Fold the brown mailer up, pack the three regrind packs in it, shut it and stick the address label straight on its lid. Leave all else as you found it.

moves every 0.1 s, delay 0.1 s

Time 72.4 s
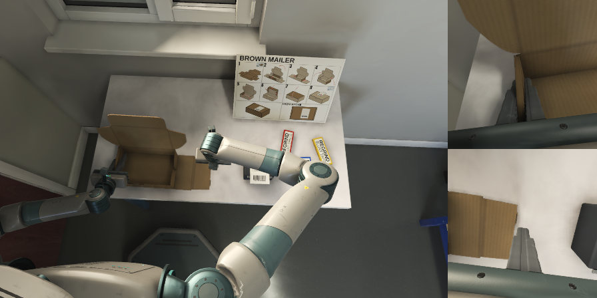C571 R492784327500600500600500494000e565694291 L392788343503558581600503493010e309733266

R498519500
R495516500
R490510500
R485503500
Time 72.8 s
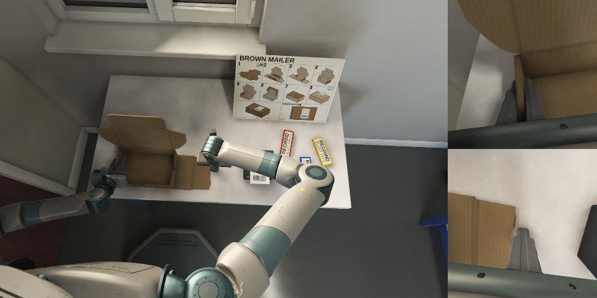C571 R491791327500600500600500494000e563698291 L392788343503558581600503493010e309733266

R484498501500500500500
R487494500500500501500 L498505503
R488487500501500509500e510493495
R488481499501500517500
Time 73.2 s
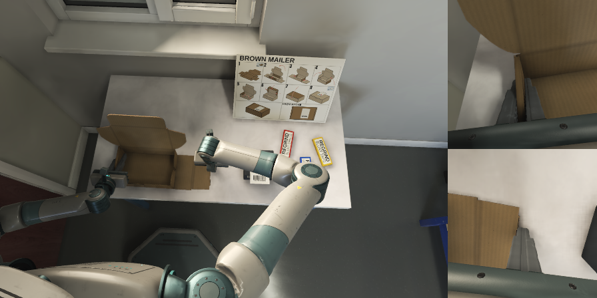C571 R490791328502600500600498493000e561699292 L392788343503558581600503494010e309733266

R486479499502499524500
R484480499502499526500
R478485499502499526500
R472489500501499525500
